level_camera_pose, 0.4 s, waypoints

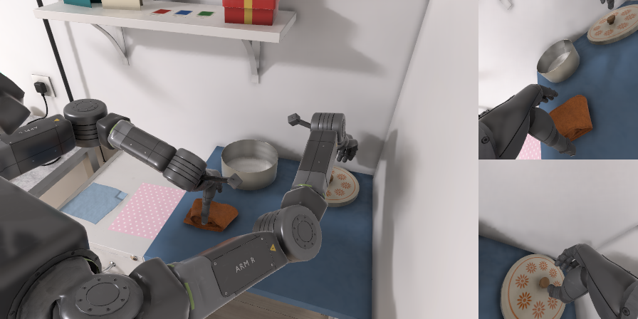R 272 589 781, 7 99 9, 60 -11 79, 40, tips 15 19 124, 21 75 126, 4 74 125, -13 75 122, -27 77 109. L -71 621 639, 0 100 2, -23 2 -97, 96, tips 15 12 123, 21 -106 124, 4 -107 126, -13 -107 122, -27 -101 104. Base. Camera 681, 0 60 80, 100 0 0
R568647445507599509560489579040t500500500i500500500m500500500r500500500l500500500 L482655410500600502477502403096t500500500i500500500m500500500r500500500l500500500 B500500500

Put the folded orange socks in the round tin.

L482667410501600502477502403096l500498498
